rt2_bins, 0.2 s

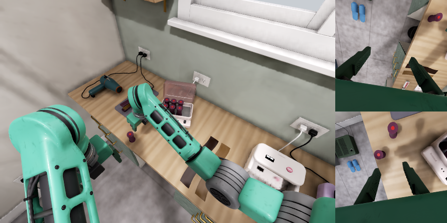R 590 -271 145, 26 -1 -97, 0 -100 0, 57. L 475 -32 273, 0 0 -100, 0 -100 0, 104. Camera 247 -59 723, 39 -49 -78, -78 -62 0

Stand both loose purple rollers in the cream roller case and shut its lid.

0 146 147 108 128 121 128 114 128 128 128 128 128 128 0
